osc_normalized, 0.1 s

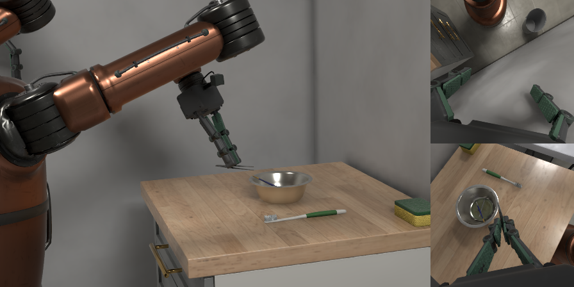R 575 -331 110, -2 -51 -86, -100 1 2, 8. L 516 349 275, 0 0 -100, 0 100 0, 138. Camera -804 -1121 480, 84 50 -21, 51 -86 -4

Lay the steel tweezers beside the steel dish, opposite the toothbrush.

[0.135, 0.021, -0.002, -0.001, -0.001, 0.153, 1.00, 0.000, 0.000, 0.000, 0.000, 0.000, 0.000, -1.00]
